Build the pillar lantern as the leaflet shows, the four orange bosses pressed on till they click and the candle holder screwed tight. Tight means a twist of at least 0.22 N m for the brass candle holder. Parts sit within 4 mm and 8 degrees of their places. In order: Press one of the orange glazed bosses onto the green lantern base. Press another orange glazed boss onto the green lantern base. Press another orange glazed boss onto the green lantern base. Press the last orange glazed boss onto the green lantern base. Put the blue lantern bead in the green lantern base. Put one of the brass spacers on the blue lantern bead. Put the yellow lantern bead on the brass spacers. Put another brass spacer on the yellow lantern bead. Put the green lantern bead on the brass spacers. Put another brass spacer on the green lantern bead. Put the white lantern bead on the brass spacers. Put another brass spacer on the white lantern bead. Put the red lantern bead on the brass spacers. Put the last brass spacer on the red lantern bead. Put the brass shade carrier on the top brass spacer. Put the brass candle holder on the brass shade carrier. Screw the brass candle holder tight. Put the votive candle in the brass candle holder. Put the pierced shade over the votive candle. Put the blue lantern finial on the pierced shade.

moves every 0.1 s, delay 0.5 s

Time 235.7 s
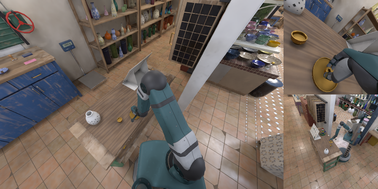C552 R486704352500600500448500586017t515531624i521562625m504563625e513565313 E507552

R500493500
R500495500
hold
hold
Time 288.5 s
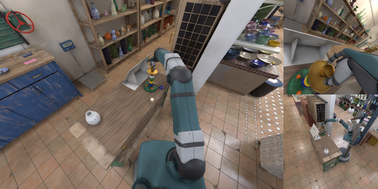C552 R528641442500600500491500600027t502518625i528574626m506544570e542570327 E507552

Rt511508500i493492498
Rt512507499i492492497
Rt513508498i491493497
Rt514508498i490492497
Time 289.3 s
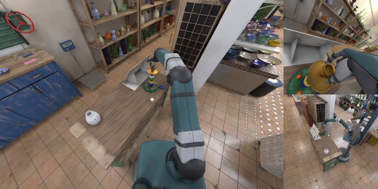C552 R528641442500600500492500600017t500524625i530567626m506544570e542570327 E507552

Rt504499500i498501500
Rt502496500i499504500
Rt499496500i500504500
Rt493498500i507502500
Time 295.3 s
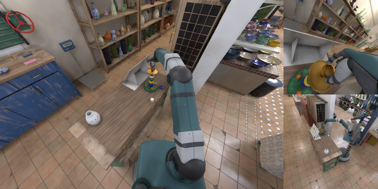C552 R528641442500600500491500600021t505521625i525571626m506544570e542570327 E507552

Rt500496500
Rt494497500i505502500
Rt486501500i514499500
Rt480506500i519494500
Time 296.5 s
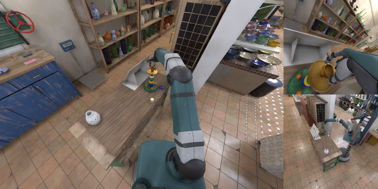C552 R528641442500600500492500600016t495525624i536567626m506544570e542570327 E507552

Rt513508499i490492497
Rt515509498i490492497
Rt515510498i490491497
Rt514512497i492489497
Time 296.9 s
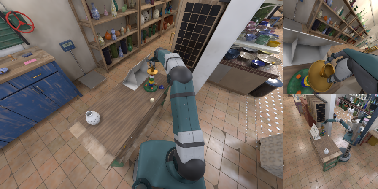C552 R528641442500600500492500600014t498526625i533566626m506544570e542570327 E507552

Rt512513497i495488497
Rt506500500i496500500
Rt503498500i498502500
Rt501496500i498503500
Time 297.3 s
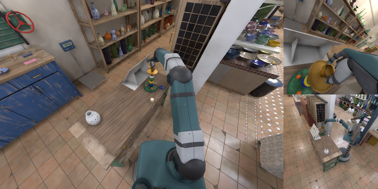C552 R528641442500600500491500600022t506521625i523572626m506544570e542570327 E507552

Rt497497500i502502500
Rt489499500i510500500
Rt481504500i517496500
Rt480508500i518492500
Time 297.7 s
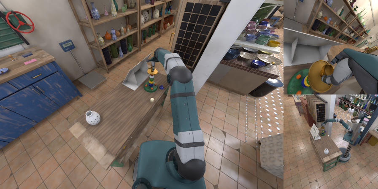C552 R528641442500600500491500600026t517519625i514575626m506544570e542570327 E507552

Rt488509499i512491499
Rt498511500i502490499
Rt507513500i495488498
Rt509513500i493488498
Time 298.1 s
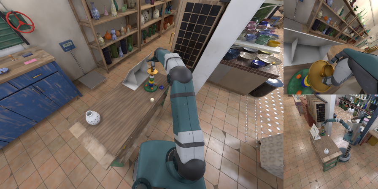C552 R528641442500600500492500600028t506517625i524575626m506544570e542570327 E507552

Rt511508500i494491498
Rt511507500i493492498
Rt512507499i492493497
Rt513508498i491493497
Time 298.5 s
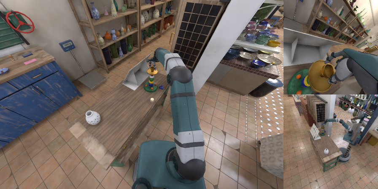C552 R528641442500600500492500600014t495526625i534565625m506544570e542570327 E507552

Rt514508498i490492497
Rt515509498i491491498
Rt514511498i492490498
Rt512512497i493489497
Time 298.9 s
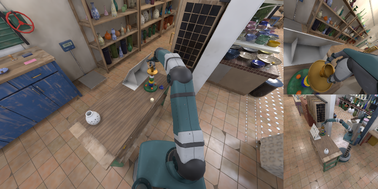C552 R528641442500600500492500600015t499526625i532566626m506544570e542570327 E507552

Rt510513497i496488497
Rt504499500i497501500
Rt502496500i499504500
R500500500t500496500i500504500
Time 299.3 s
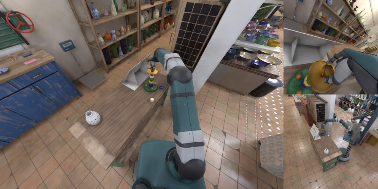C552 R528641442500600500491500600022t509521625i521571626m506544570e542570327 E507552

Rt493497500i507502500
Rt484502500i515498500
Rt480507500i519493500
Rt484509499i514491499
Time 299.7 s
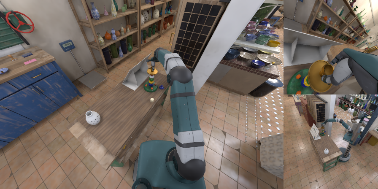C552 R528641442500600500491500600025t517519625i514574626m506544570e542570327 E507552

Rt494510499i506491499
Rt503512500i497489499
Rt508513500i493488498
Rt511509500
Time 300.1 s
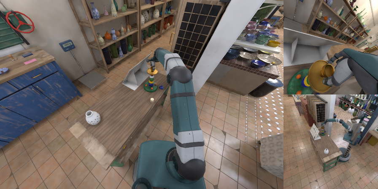C552 R528641442500600500491500600026t502518625i529574626m506544570e542570327 E507552

R500500500i494492498
Rt512508500i493492498
Rt512508499i491493497
Rt514508498i491493497
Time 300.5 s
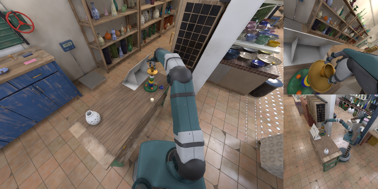C552 R528641442500600500492500600013t496527624i534565625m506544570e542570327 E507552

Rt514509498i490492497
Rt514511497i491491497
Rt513512497i492489497
Rt511513497i495488498
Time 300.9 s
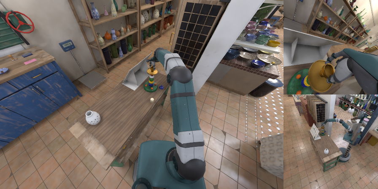C552 R528641442500600500491500600017t500524625i530568626m506544570e542570327 E507552

Rt505500500i496500500
Rt502497500i498503500
Rt501496500i499504500
Rt497497500i504503500
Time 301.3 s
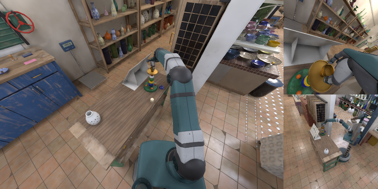C552 R528641442500600500491500600023t511521624i519572625m506544570e542570327 E507552

Rt488500500i512500500
Rt480505500i518495500
Rt481508500i518492500
Rt490509500i510491500
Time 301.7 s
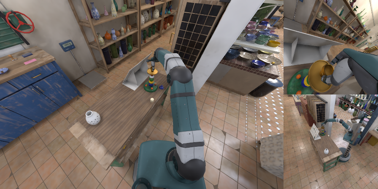C552 R528641442500600500491500600027t517518624i514576626m506544570e542570327 E507552

Rt500511500i500489499
Rt508513500i494487498
Rt509513499i493488497
Rt510509500i493491498
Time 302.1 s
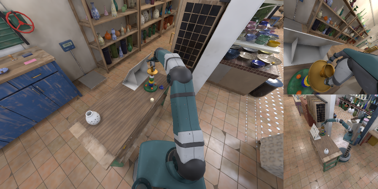C552 R528641442500600500491500600025t501519625i529574626m506544570e542570327 E507552

Rt511508499i492492497
Rt512507499i491493497
Rt513508498i491493497
Rt514509498i491492497
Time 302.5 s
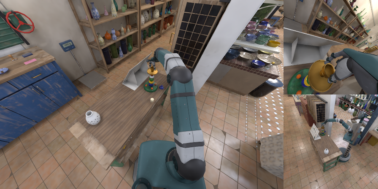C552 R528641442500600500492500600013t496527625i534565626m506544570e542570327 E507552

Rt514511497i491491497
Rt513512497i491490497
Rt511513497
Ri497488498
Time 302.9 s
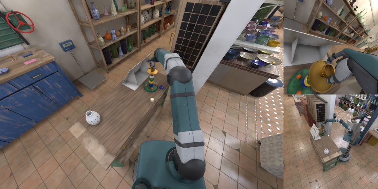C552 R528641442500600500491500600018t501523625i529568626m506544570e542570327 E507552

Rt502499500i497502500
Rt501496500i498504500
Rt498496500i501504500
R501500500t490498500i508501500
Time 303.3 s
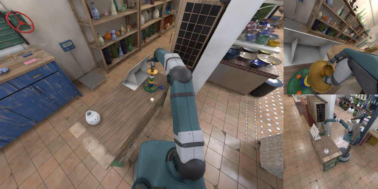C552 R528641442500600500491500600024t515520624i516573625m506544570e542570327 E507552

Rt482503500i516497500
Rt480508500i519492500
Rt486509500i513491500
Rt497510499i504490499
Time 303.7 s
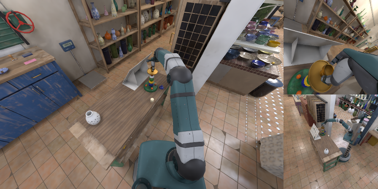C552 R528641442500600500491500600028t518517624i514576625m506544570e542570327 E507552

Rt506513499i496489498
Rt509513499i493488497
Rt510508500i493491498
Rt510507500
